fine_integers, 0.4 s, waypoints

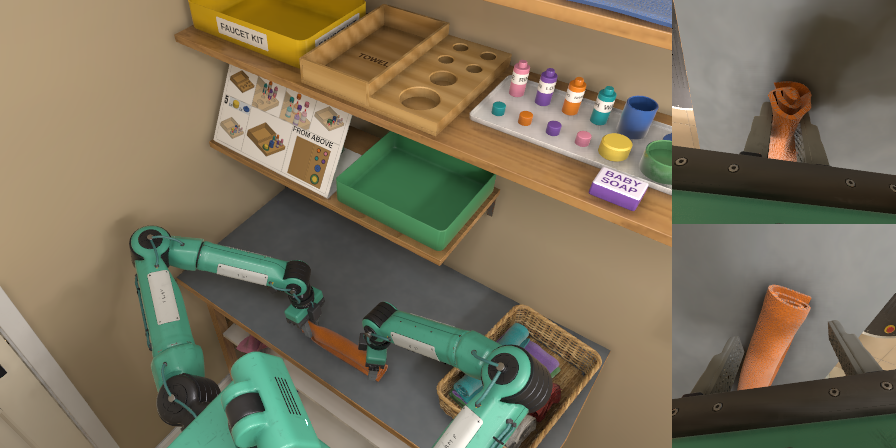R 477 46 64, 4 13 -99, -85 -52 -10, 85. L 474 256 23, 1 -17 -99, 100 2 0, 22. Base. Camera -167 -389 1362, 54 45 -71, 61 -79 -4
47706,4650,6381,-26211,14682,457,8466,47378,25555,2287,21141,21513,-1728,2166,0,0,0

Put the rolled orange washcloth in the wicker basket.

48354,4984,4502,-22100,20686,1642,8002,47364,25562,2259,21162,21522,-1718,2004,1,-10,5
